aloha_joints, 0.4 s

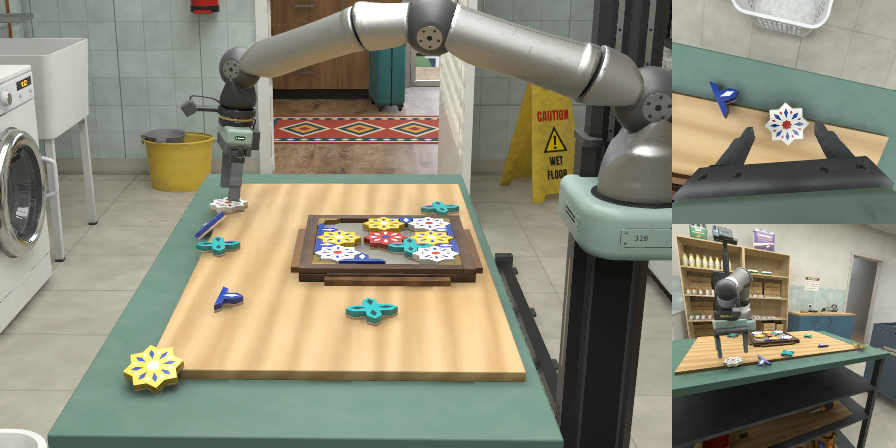R joints 92 66 -22 46 26 65 -37, -80 -725 57, 4 -12 -99, -96 -29 0, 86. Torso joints 510. Camera 1588 -478 529, -95 -3 -31, -3 100 -1
[1.606, 1.149, -0.388, 0.810, 0.455, 1.133, -0.651, 0.78, 0.510]

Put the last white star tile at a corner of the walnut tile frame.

[1.616, 1.176, -0.387, 0.775, 0.463, 1.128, -0.626, 0.78, 0.510]
